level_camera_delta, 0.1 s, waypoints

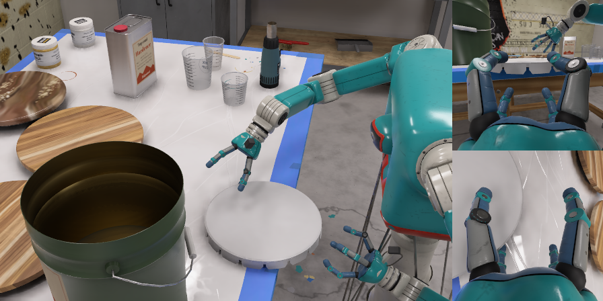R -4 880 1118, -60 67 -44, -55 6 83, 126, tips 0 -73 123, 72 0 123, 0 72 123, -72 0 123. L 273 947 912, -85 -37 39, 53 -64 55, 81, tips 0 48 123, 47 0 123, 0 -47 123, -48 0 123. Camera 951, 0 58 81, 100 0 0

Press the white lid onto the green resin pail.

R500500498500500500500t500500500r500500500 L499501500t500500499i500500500m500500500r500500500
